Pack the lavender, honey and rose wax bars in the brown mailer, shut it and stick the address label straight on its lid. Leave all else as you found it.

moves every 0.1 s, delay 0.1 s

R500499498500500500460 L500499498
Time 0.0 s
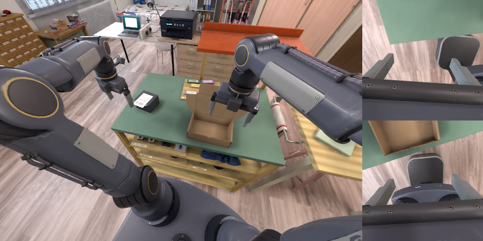C551 R543592322500600500590500457110e569532248 L433605357500600500590500457110e440533280

R506507503501499500460
R515519509502497499460
R523531515503496499500 L501499499
R527538519503495499460
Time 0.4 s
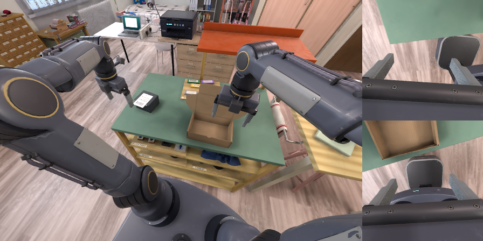C551 R548599326501600502592500460086e570533250 L433605357500600500590500457110e440533280

R530541521503494499460
R530542521504494499468
R529542520504495499500
R528544519504495499500
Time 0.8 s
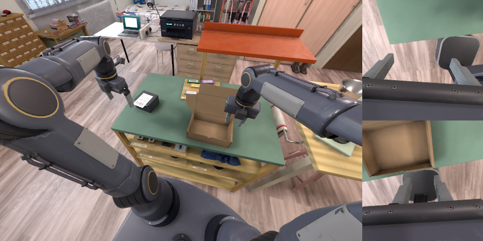C551 R561618335502600507595500468040e573536258 L433605357500600500590500457110e440533280

R522542516503496499500
R516540511502497499500
R509534506
R504528501
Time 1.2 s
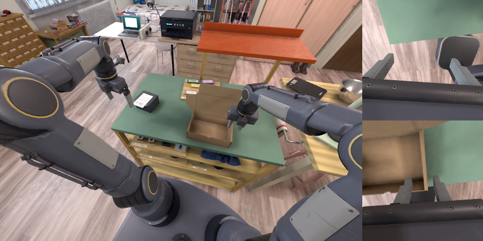C551 R567633341503600509596500472040e575540264 L433605357500600500590500457110e440533280

R502518499501500500500
R501507499
hold
hold
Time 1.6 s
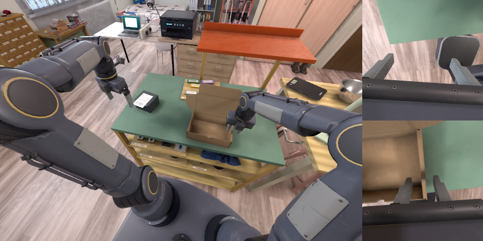C551 R568640341503599510596500473040e575542268 L433605357500600500590500457110e440533280

hold
hold
R500499498
hold
R500499498
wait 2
R500500499
R501509499
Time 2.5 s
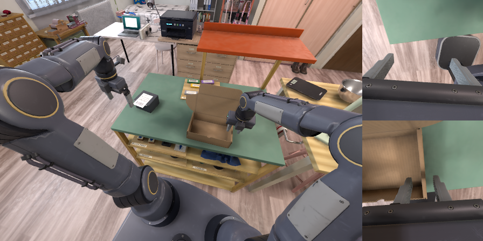C551 R568640341503599510596500473040e575541268 L433605357500600500590500457110e440533280

R501518498
R501523498
R501522498
R501513499
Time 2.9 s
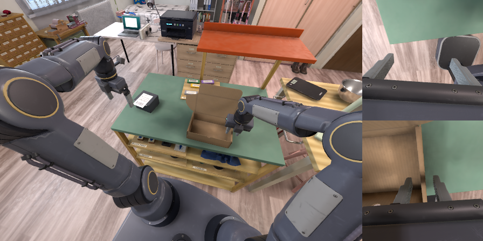C551 R568647340503599510596500473040e575544272 L433605357500600500590500457110e440533280

hold
hold
R500499498500500500460
hold
R500499499
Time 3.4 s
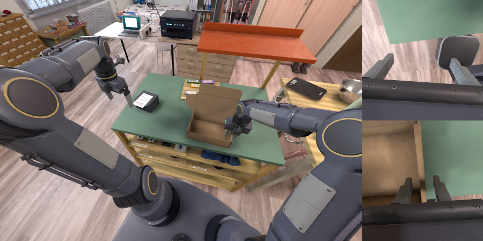C551 R568650340503599510596500472040e575544272 L433605357500600500590500457110e440533280

hold
hold
hold
hold
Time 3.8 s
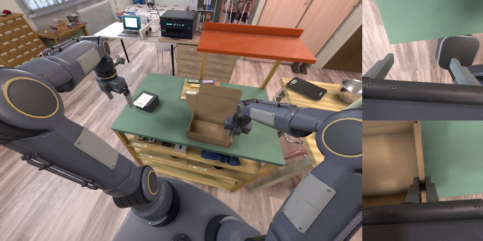C551 R568649340503599510596500472009e575544272 L433605357500600500590500457110e440533280

hold
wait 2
R510500496500501500500
R521500492500502500500
R534500488501504500500
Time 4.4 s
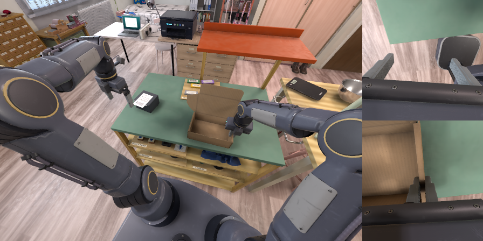C551 R572649339503599510596500471009e577544271 L433605357500600500590500457110e440533280

R542500485501505500500
R548500484500505500500
R547500484500505499500
R546500484500505499500
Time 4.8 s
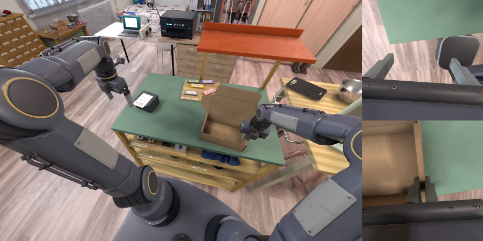C551 R588649334503599510594501465009e582543267 L433605357500600500590500457110e440533280

R546500483500505500500
R546499484500505500500
R545500484500506499500
R538500487500505500500
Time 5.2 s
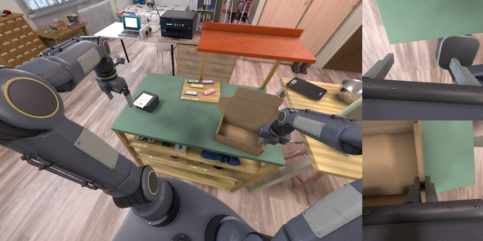C551 R610649327504599509590500457009e591544261 L433605357500600500590500457110e440533280

R529499490500504500521
R516499494
hold
hold
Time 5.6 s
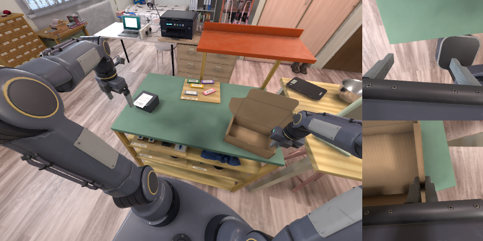C551 R618649324504599509589500454012e594544260 L433605357500600500590500457110e440533280

hold
hold
R500500499
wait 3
R500485499
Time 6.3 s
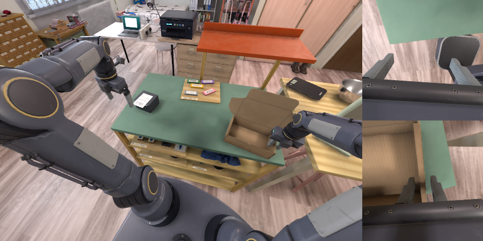C551 R618650324504599509589500454030e594545260 L433605357500600500590500457110e440533280

R499470498500499500500
R497460495500496500500
R495457491500492500500
R492461486500488500500
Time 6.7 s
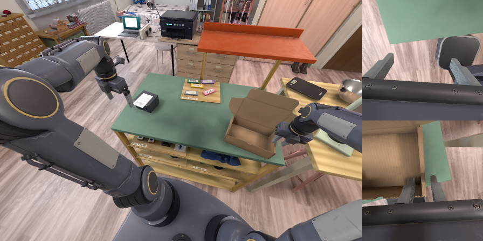C551 R617635322504599509591500459030e591540251 L433605357500600500590500457110e440533280

R490466482500484500500
R489472481499483500500
R489474481499483500500
R489476481499483500500
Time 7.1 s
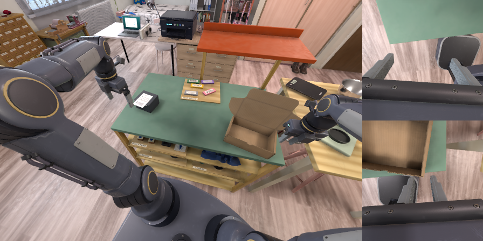C551 R613623316502600510598500479030e590537242 L433605357500600500590500457110e440533280

R490476480499483500500
R489476481499483500500
R489477481500483500500
R490478482500483500500
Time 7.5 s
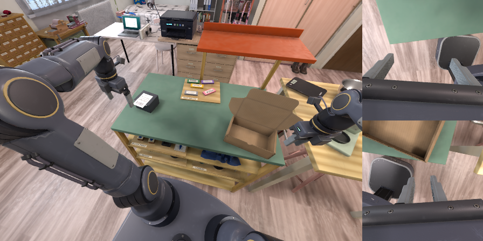C551 R608613308500600509600499505030e587535232 L433605357500600500590500457110e440533280

R491480483499485500500
R494487489499491501500
hold
R500500499500500500500
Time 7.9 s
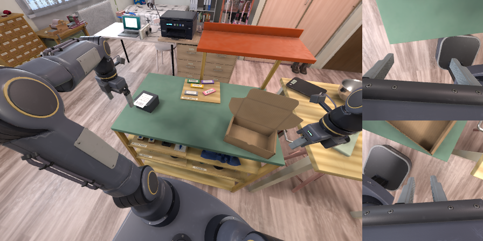C551 R605606303498600508598500522030e586534224 L433605357500600500590500457110e440534280

hold
B500500499
B503499490
B508498475
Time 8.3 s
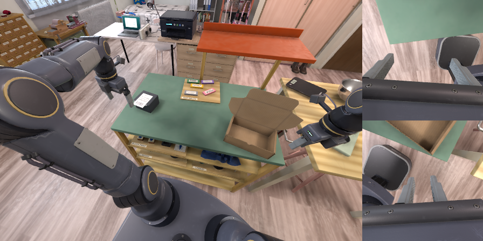C551 R605606303499600508598500522030e586534224 L433605357500600500590500457110e440534280

B514496457
B518495444
B520494436
B520493435
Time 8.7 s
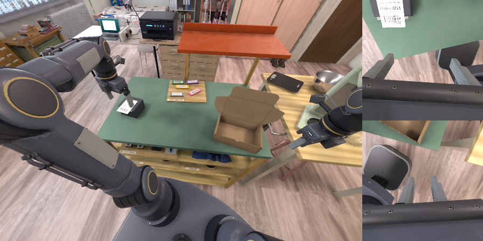C551 R605606303499600508598499522030e585534225 L433605357500600500590500457110e438533278

B519493437
B516495447
B512497460
B506498480
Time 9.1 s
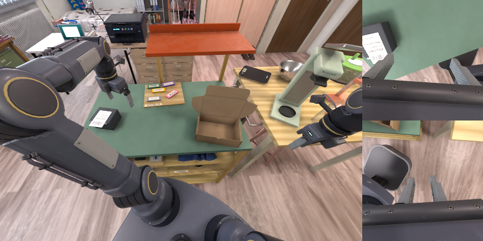C551 R605607303498600508598500522030e585534224 L433605357500600500590500457110e439534278

hold
hold
hold
hold
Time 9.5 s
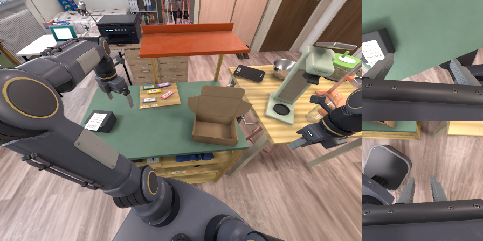C551 R605606303499600508598500522030e586534224 L433605357500600500590500457110e440533280

hold
hold
L501501501501500500460
L508510510503501498460
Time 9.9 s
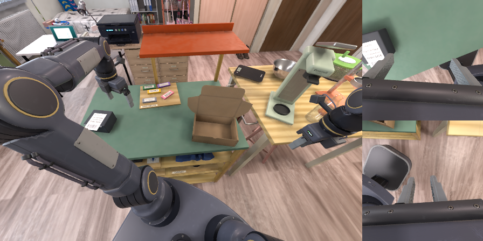C551 R605606303499600508598500522030e586534224 L433605357500600500590500457110e440534280

L516521521506503497460
L522530529509504496500
L525535532511504495460
L526538532512504495473
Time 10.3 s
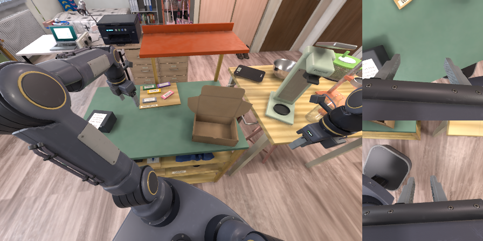C551 R605606303499600508598500522030e585534224 L440615367505599509588500453078e440534285

L527540532512504495500
L526539532512504495500
L526538533512504495500
L526536534511505495500
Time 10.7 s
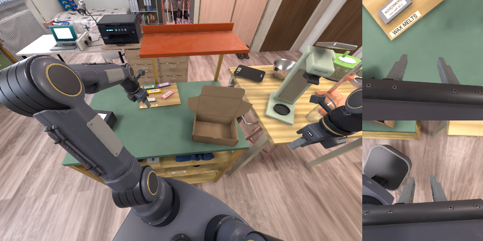C551 R605606303499600508598500522030e585534224 L451631381513596525586502448058e440537296

L526534536510505495500
L526530540509504495500
L526525544508504496500
L524516546505505497500
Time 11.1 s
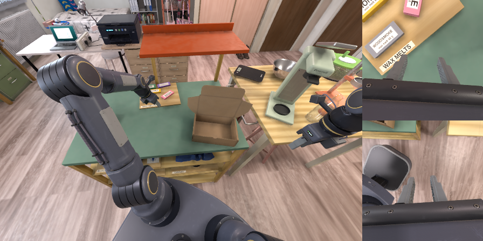C551 R605606303499600508598500522030e585534224 L462646397521591536582503443058e439544312

L524509548503505497500
L522504548501505498500
L519500543500505499500
L514497536499504499500
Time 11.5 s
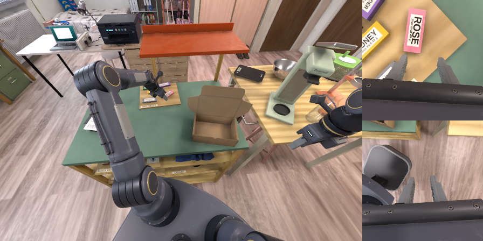C551 R605606303499600508598500522030e585534223 L472650417527589536578502437058e442556328

L512497530499503500500
L508501521499501500500
L505504513499501500500
L502503506
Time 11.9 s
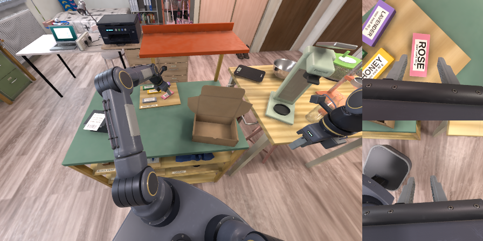C551 R605606303499600508598500522030e585534223 L476650429529590533575500434058e447566338

hold
hold
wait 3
L500498498
hold
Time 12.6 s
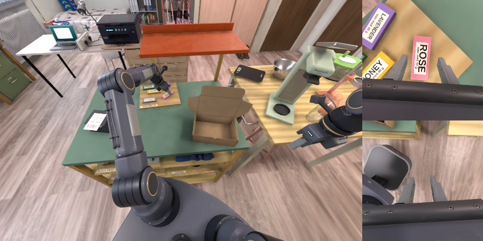C551 R605606303499600508598500522030e585534223 L477651430529590533575500434058e447568339

hold
hold
L499507500
L499514501500501500500
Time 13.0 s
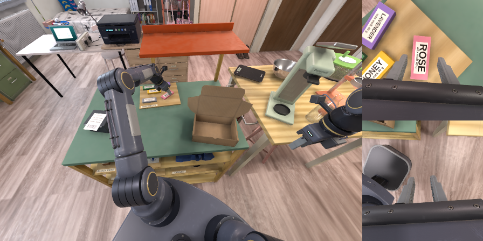C551 R605606303499600508598500522030e585534224 L477651430529590533575500434058e447568339

L499516501
L500512500
L500507499
hold
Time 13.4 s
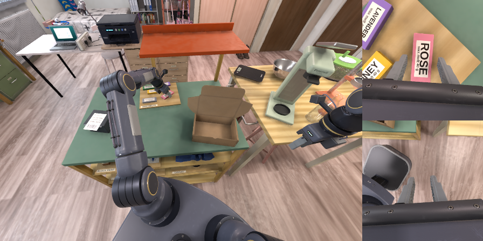C551 R605606303499600508598500522030e585534223 L476657430529590532574500433058e447571341

hold
L500499499500500500472
hold
hold
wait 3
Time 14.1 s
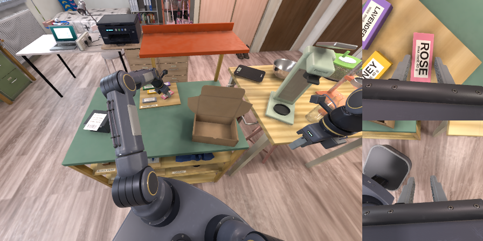C551 R605606303499600508598500522030e585534223 L476657431529590532574500433039e447571341

L500498499
L500493499
L500487499
L500482499
